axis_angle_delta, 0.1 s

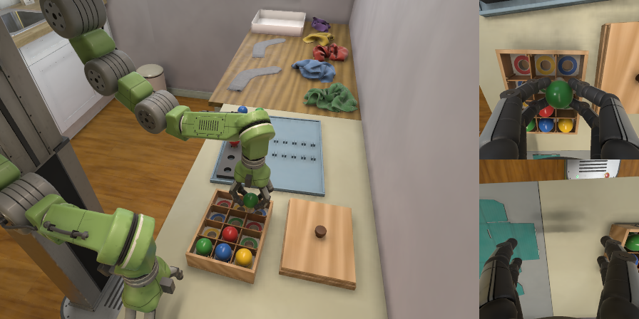R 459 -294 147, 0 0 -100, 0 100 0, 126, tips 18 -74 147, 18 74 147, -18 74 147, -18 -74 147. L 584 49 125, -1 1 -100, 100 -6 -1, 25, tips 19 21 146, 18 -20 146, -18 -22 146, -18 23 146. Base. Camera 679 -495 784, -17 72 -67, 97 23 0

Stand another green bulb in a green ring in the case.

right position: 0.0 0.0 0.0; rotation: 0.57 -0.82 0.03 0.1
left position: 0.9 -4.9 0.0; rotation: -0.79 -0.61 -0.05 0.5; gripper: 1.0; thumb: 0.0 -0.7 -0.2; index: 0.0 1.1 -0.4; middle: 0.0 1.2 -0.4; ring: 0.0 -1.3 -0.4
base: 0.0 0.0 0.0
